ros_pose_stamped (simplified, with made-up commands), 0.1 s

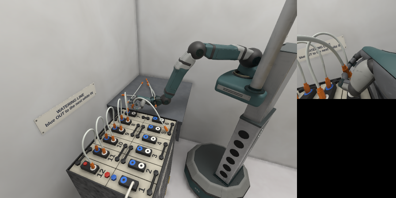R 436 624 933, -1 93 -37, 94 14 33, 3, tips 18 34 107, 18 57 107, 6 46 61. Base. Camera -224 996 1479, 66 -52 -54, -62 -79 -1
pose: {position: {x: 0.4364, y: 0.6238, z: 0.9335}, orientation: {x: -0.468, y: -0.681, z: -0.462, w: 0.323}}
gripper: {position: 0.0028}
thumb: {thumb_x: 0.0181, thumb_y: 0.0337, thumb_z: 0.1068}
index: {index_x: 0.0184, index_y: 0.0574, index_z: 0.1074}
middle: {middle_x: 0.0061, middle_y: 0.0456, middle_z: 0.0609}
base: {forward: 0.0000, left: 0.0000, turn_left: 0.000}

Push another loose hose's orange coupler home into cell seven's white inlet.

pose: {position: {x: 0.4319, y: 0.6226, z: 0.9151}, orientation: {x: -0.478, y: -0.678, z: -0.449, w: 0.333}}
gripper: {position: 0.0000}
thumb: {thumb_x: 0.0191, thumb_y: 0.0447, thumb_z: 0.1018}
index: {index_x: 0.0214, index_y: 0.0454, index_z: 0.0994}
middle: {middle_x: 0.0061, middle_y: 0.0456, middle_z: 0.0619}
